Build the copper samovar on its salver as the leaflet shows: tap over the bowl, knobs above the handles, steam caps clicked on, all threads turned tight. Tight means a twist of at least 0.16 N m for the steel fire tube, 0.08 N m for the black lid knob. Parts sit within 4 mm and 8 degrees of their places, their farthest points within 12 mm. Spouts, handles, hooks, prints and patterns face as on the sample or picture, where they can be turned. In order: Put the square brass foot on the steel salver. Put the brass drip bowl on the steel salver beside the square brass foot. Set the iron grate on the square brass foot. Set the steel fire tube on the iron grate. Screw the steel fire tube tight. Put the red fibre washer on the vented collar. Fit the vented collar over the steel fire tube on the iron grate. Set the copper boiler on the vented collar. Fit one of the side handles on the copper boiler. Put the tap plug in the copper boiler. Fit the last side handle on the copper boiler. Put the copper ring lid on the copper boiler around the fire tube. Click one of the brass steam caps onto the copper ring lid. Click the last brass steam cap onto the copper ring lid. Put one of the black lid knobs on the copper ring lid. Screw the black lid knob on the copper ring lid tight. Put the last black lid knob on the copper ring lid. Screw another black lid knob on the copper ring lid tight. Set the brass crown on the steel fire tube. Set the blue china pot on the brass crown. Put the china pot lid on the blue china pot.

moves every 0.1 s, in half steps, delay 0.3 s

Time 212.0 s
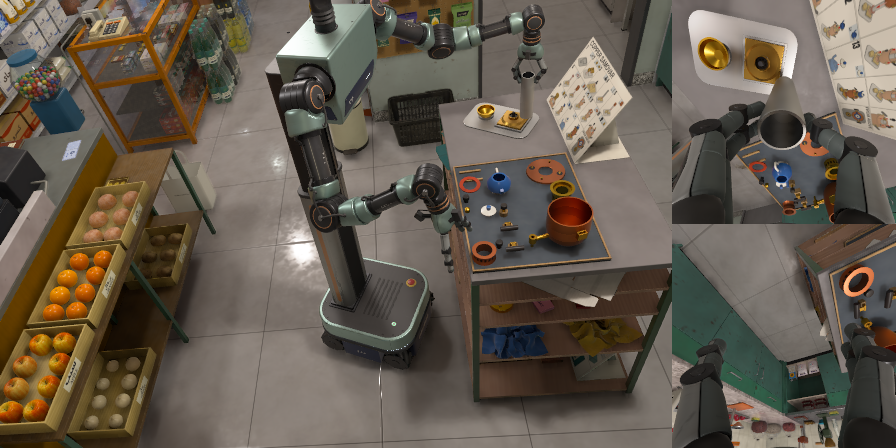C545 R533781491527596488541500591126t500425646i512574647m488574647e449760518 L628790691500600500587500451039t500528645i512472646m488472647e549741697

L487500522
L479506543500498500500
L470516568502494501500
L468524579502494501500
L473526568499496502500
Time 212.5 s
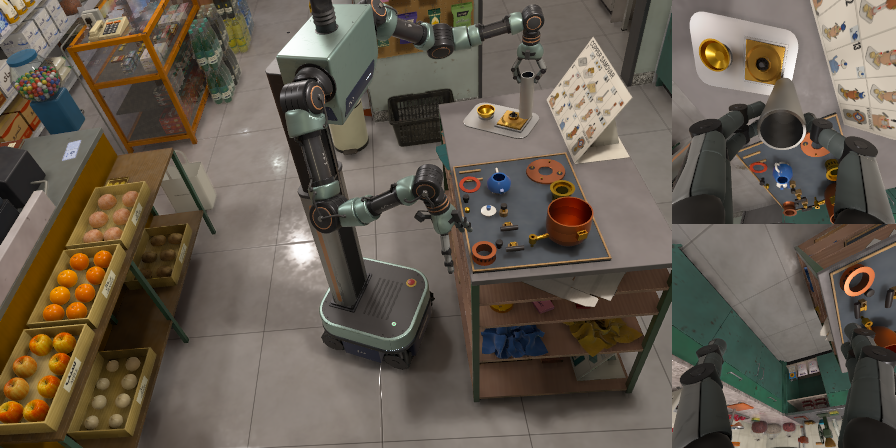C545 R533781491527596488541500591126t500425646i512574647m488574647e448760518 L627791693500600500587500451039t500528645i512472646m488472647e548741698

L481524542
L490514517500498500500
L492504505
L496498500
hold
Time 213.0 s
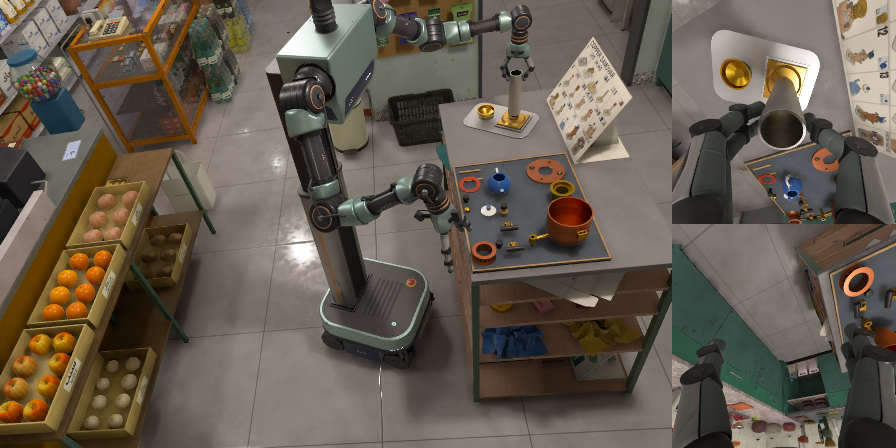C545 R533781491527596488541500591126t500425646i512574647m488574647e448760518 L621798709499600500589501454039t500528645i512472646m488472647e542741710

hold
hold
hold
hold
L498496496
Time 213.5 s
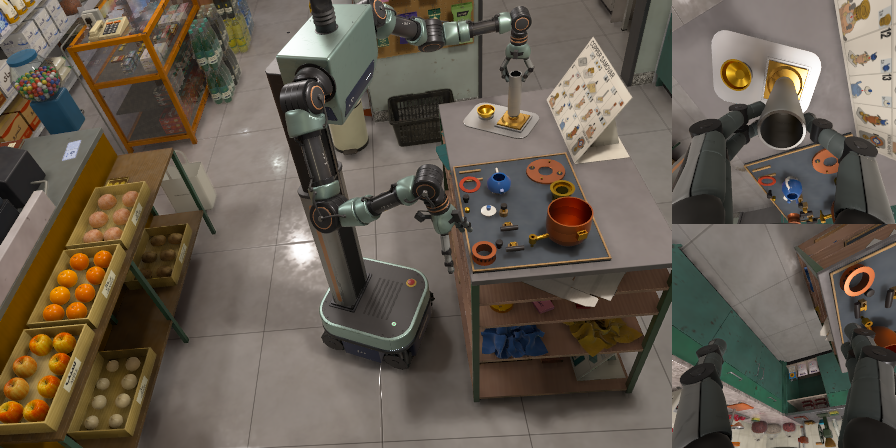C545 R533781491527596488541500591126t500425646i512574647m488574647e449760518 L621798709499600501589502455039t500528645i512472646m488472647e541741710

hold
hold
hold
hold
hold
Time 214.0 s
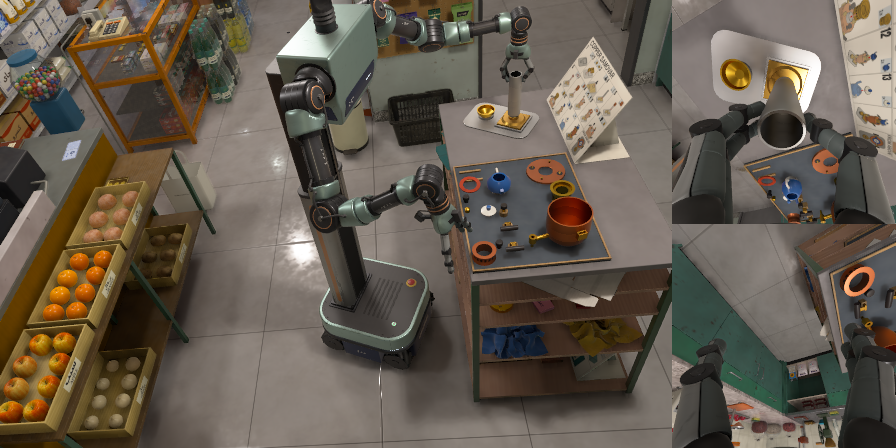C545 R533781491527596488541500591126t500425646i512574647m488574647e449760518 L621798709499600501589502455039t500528645i512472646m488472647e542741710

hold
L497504498
L497512498497500501500
L497514498
L498510499
L496504500t500476491i500520494m500521493
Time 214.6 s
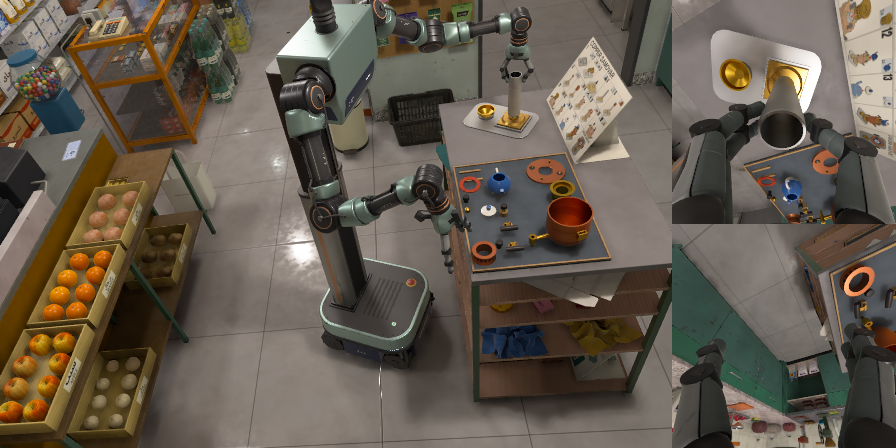C545 R533781491527596488541500591126t500425646i512574647m488574647e449760518 L621799709498600500589502455039t500528645i512472646m488472647e542741710

L496498500
hold
hold
L497496498500522500500
L497496498500548500500
L497496498500576500500
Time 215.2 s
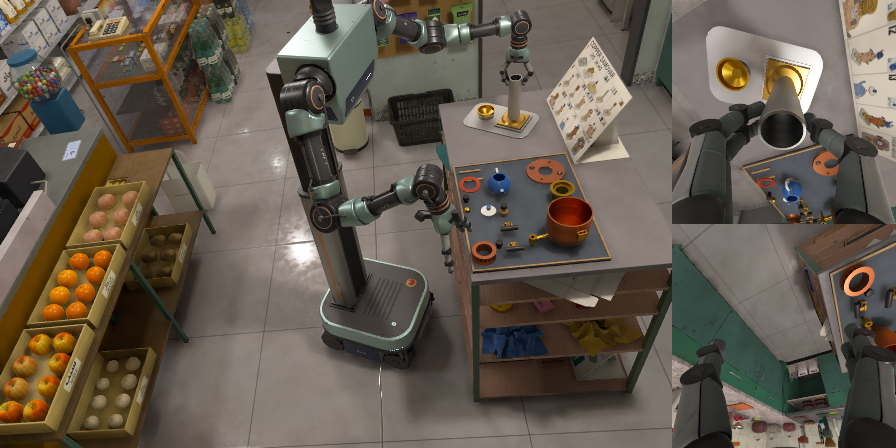C545 R533781491527596488541500591126t500425646i512574647m488574647e449760518 L621802709498600499589501455039t500528645i512472646m488472647e542742709

L497496498501594498500
L495496497501604498500
L495496497500608500500
L495496497500608500500
L494496499500608500500
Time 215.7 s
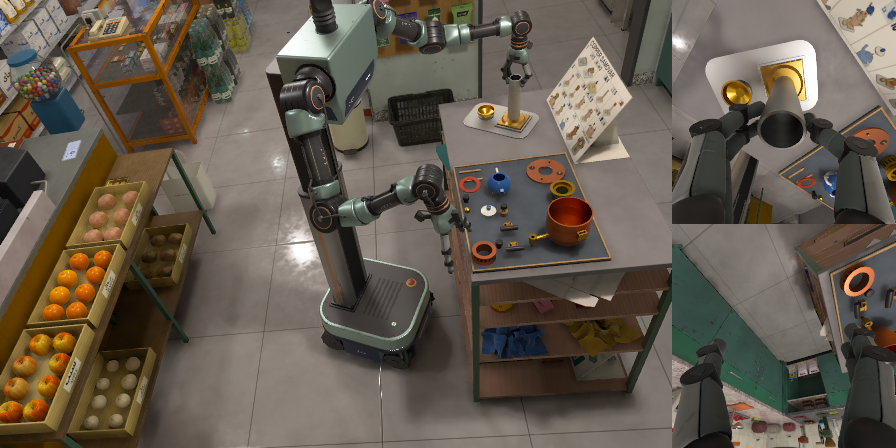C545 R533781491527596488541500591126t500425646i512574647m488574647e449760518 L621802708498600500557501418039t500528645i512472646m488472646e542742709

L494496499500608500500
L494496499500606500500
L494496499500608500500
L494496499500610500500
L493496500500610500500
